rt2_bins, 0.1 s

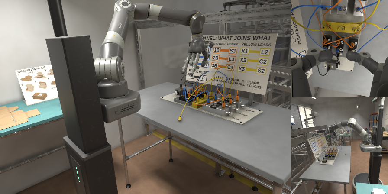R 670 -24 250, 14 -1 -99, -99 2 -15, 27, tips 0 -26 158, 30 118 163, 0 24 160, -30 122 160. Base. Camera -375 -801 521, 58 75 -32, 77 -63 -8

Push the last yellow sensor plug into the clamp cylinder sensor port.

0 110 124 127 129 130 112 210 128 128 128 128 127 129 128 128 128 128 128 128 128 128 128
